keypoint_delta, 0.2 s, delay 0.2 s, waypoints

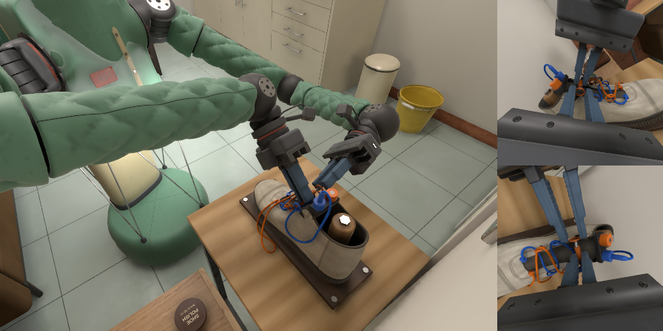R 91 423 313, 45 66 -60, 38 -75 -54, 8. L 133 424 342, -70 13 -70, -39 75 53, 18. Camera 582, -3 73 68, 100 4 0

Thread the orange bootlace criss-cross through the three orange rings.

R516501510504495496499506504 L500500500502501499501501499
